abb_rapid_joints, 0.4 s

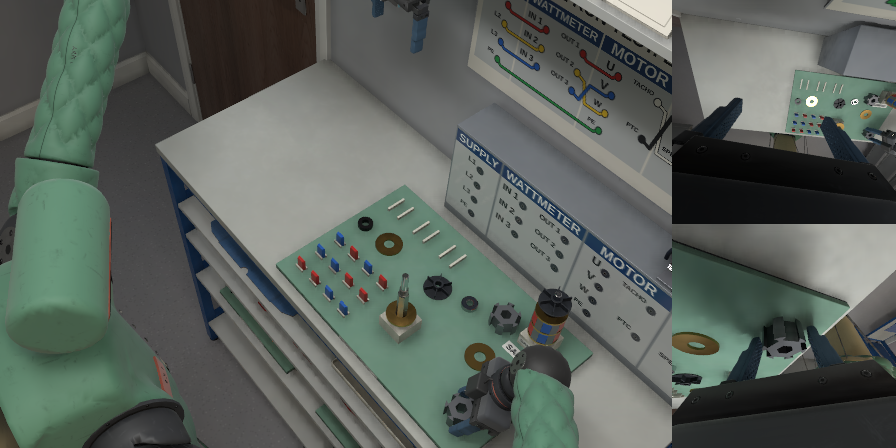R joints -49 115 44 122 127 -73 91, 567 -313 32, -30 34 -89, -76 -65 0, 62. L joints 138 36 -117 87 -54 97 -137, 777 218 399, 0 0 -100, 0 -100 0, 110. Torso joints 511. Camera 94 -678 1246, 33 53 -78, 85 -53 0
T_ROB_R: MoveAbsJ [-48.5,114.5,43.5,122.3,127.4,-72.9,90.9], vmax, fine, tool0;
T_ROB_R: g_MoveTo 62.4;
T_ROB_L: MoveAbsJ [138.0,36.4,-116.7,86.6,-53.7,97.1,-136.6], vmax, fine, tool0;
T_ROB_L: g_MoveTo 110.0;
Set_torso [511.4];

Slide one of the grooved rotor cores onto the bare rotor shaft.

T_ROB_R: MoveAbsJ [-48.3,114.5,43.6,122.3,127.6,-73.1,90.9], vmax, fine, tool0;
T_ROB_R: g_MoveTo 43.3;
